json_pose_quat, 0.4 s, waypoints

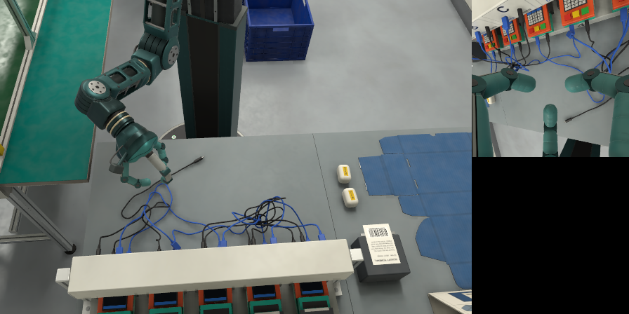R 511 134 263, 18 50 -85, -28 -80 -53, 40, tips 0 -28 137, 24 14 136, -24 14 136. Base. Camera 868 428 1086, -50 -15 -85, -35 94 4
{"arm": {"position": [0.511, 0.134, 0.263], "rotation": [0.272, -0.947, 0.162, -0.046], "gripper": 0.040, "thumb": [0.000, -0.028, 0.137], "index": [0.024, 0.014, 0.136], "middle": [-0.024, 0.014, 0.136]}, "base": [0.000, 0.000, 0.000]}

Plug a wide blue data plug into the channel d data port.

{"arm": {"position": [0.512, 0.135, 0.188], "index": [0.025, 0.014, 0.136], "middle": [-0.025, 0.014, 0.136]}}
